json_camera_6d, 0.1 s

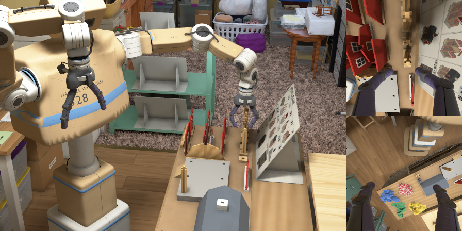R -255 -3 1414, 1 89 46, 63 -36 68, 126, tips 0 -74 146, 0 74 147. L 301 39 2114, -1 89 45, 99 8 -13, 48, tips 0 32 146, 0 -32 146. Base. Camera 1181, -1 -89 -46
{"right": {"position": [-0.255, -0.003, 1.414], "rotation": [-0.774, -0.282, 0.566, 0.632, -0.365, 0.683], "gripper": 0.126, "thumb": [0.000, -0.074, 0.146], "index": [0.000, 0.074, 0.147]}, "left": {"position": [0.301, 0.039, 2.114], "rotation": [0.157, -0.447, 0.881, 0.988, 0.083, -0.133], "gripper": 0.048, "thumb": [0.000, 0.032, 0.146], "index": [0.000, -0.032, 0.146]}, "base": [0.000, 0.000, 0.000]}

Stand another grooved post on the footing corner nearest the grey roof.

{"right": {"position": [-0.256, -0.003, 1.414], "rotation": [-0.774, -0.284, 0.565, 0.632, -0.366, 0.683], "gripper": 0.126, "thumb": [0.000, -0.074, 0.146], "index": [0.000, 0.074, 0.147]}, "left": {"position": [0.313, 0.035, 2.125], "rotation": [0.157, -0.454, 0.877, 0.988, 0.077, -0.136], "gripper": 0.048, "thumb": [0.000, 0.033, 0.145], "index": [0.000, -0.032, 0.146]}, "base": [0.000, 0.000, 0.000]}
